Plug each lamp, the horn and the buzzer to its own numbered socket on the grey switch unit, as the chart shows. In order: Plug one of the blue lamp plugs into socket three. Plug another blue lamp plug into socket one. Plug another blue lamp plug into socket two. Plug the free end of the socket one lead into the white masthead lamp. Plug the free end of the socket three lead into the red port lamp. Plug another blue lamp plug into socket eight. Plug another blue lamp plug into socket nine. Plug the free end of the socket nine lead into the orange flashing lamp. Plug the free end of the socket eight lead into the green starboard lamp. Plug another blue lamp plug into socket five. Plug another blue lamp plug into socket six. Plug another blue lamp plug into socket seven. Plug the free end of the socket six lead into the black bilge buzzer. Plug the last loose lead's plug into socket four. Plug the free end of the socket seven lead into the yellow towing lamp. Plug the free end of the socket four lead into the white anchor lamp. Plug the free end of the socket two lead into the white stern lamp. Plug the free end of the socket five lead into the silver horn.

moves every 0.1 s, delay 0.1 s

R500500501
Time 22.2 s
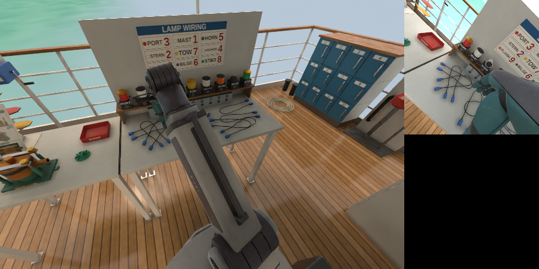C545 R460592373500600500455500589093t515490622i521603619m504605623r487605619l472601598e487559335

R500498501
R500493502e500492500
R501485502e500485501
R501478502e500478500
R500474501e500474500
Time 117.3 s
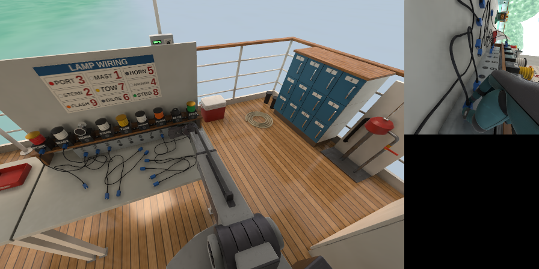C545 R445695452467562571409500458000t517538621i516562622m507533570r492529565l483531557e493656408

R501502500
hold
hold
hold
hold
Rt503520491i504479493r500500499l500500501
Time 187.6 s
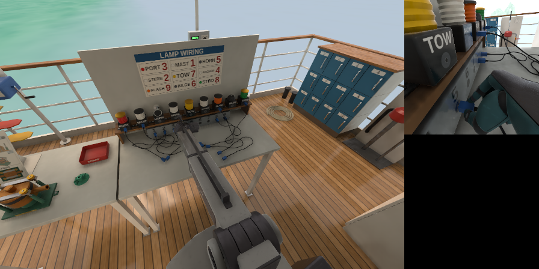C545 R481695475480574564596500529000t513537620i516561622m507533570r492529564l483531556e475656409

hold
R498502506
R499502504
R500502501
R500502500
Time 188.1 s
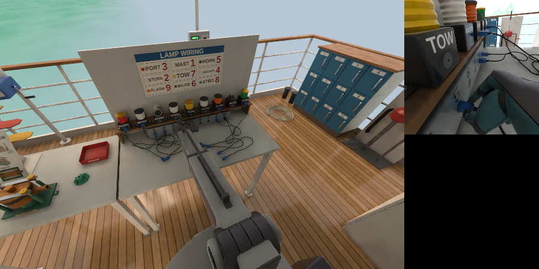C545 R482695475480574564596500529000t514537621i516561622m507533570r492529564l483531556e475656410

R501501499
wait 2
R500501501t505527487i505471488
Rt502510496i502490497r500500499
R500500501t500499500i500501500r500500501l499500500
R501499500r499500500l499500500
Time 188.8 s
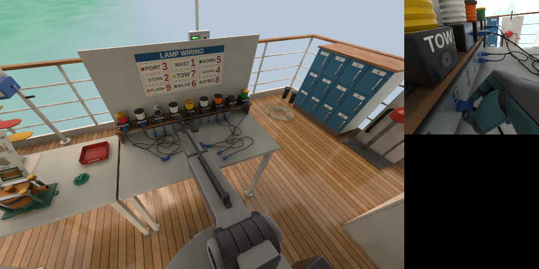C545 R482695474480574564595500530000t516536621i517561622m507533570r492529564l483531556e476656409

R503494495t500499500i499500500r500500499l501500500
R508488488500499500500i499500500r500500499l501500500
R517482479500493500500t500498499i499502500
R526479473500486500500t500493500i499506501m500500504r500500503l500500502
R532481471499480500500t500491501i499509501m500501505l500500508
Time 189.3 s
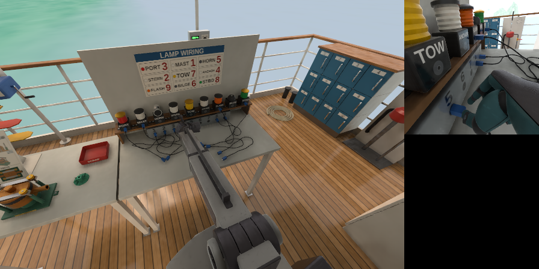C545 R485691469477574563594500534000t515534621i516563622m507533570r492529564l483531556e481651403

R535484472499476500500i500506501m499502511r499501509l500500510
R535487473499474500500i500503500m499501506l500501510
R534490475499473500500m500501504
R533492479499474500500m500501506r500501503
R531493482500475500500r500501503l500501502
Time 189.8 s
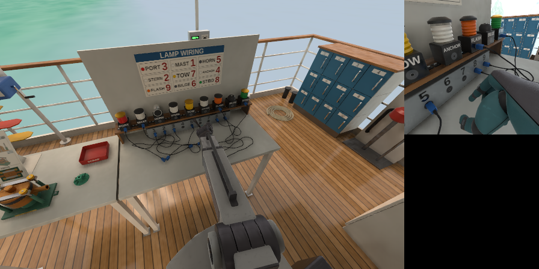C545 R502683454453575547571500570012t515525622i515570623m506534579r491530574l482531566e512643385

R531495482500474500500l500501502
R532496481499472500500m500501503r500501502l500501502
R532497480499470500500m500501502
R532498480500469500500
R533499480500469500500l500500501
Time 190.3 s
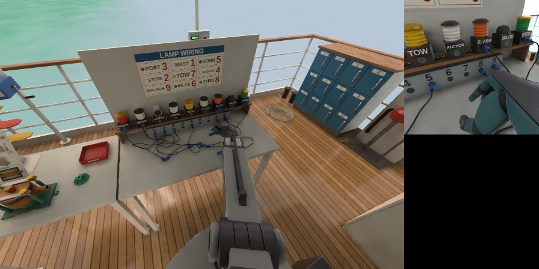C545 R518680442438576519530500595013t515525622i515570623m507535586r491531578l482533569e541640381

R533501479499469500500
R534503478499470500500
R534505478499470500500l500500501
R535506477498471500500
R535508475498473499500
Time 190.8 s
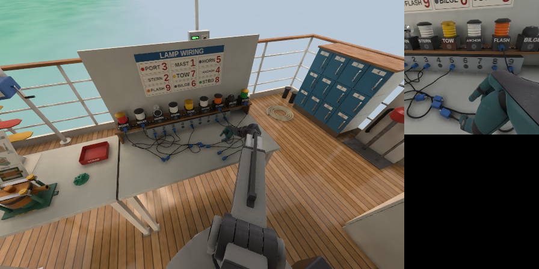C545 R536680429437576486477498597014t515525622i515570623m507536586r491531578l482533570e569641386

R532511475498477499500
R526513476498483500500
R517513481498489500500
R507512487
R500508494
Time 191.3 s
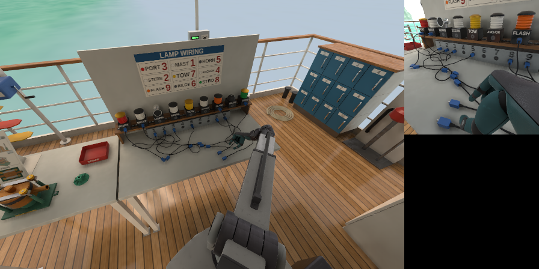C545 R552686416446577466445499584014t515525622i515570623m507536586r491531578l482532570e586646389

R499504498
hold
hold
hold
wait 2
R498500501
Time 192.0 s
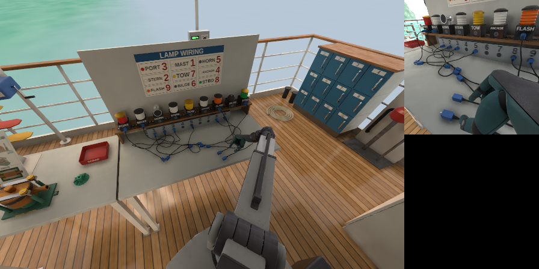C545 R552688414447577464444500583014t515525622i515570623m507536586r491531578l482532570e586647389

hold
hold
hold
R491507495
R484515490
R479521486
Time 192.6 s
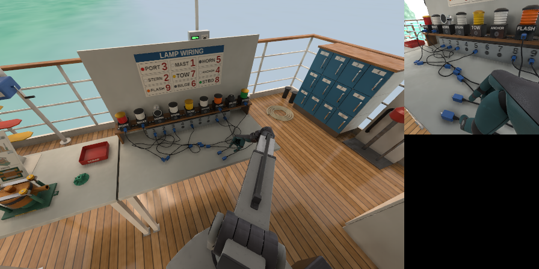C545 R551689414447576464444500583014t515525622i515570623m507536586r491531578l482532570e585648388

R478523486
R482524488
R487521492
R493515496
R497509499
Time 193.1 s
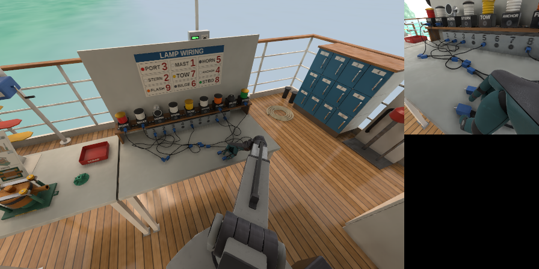C545 R541700407447576464444500583014t515525622i515570623m507536586r491531578l482532570e577658382

R499504501
hold
R500500501500499500500
hold
hold
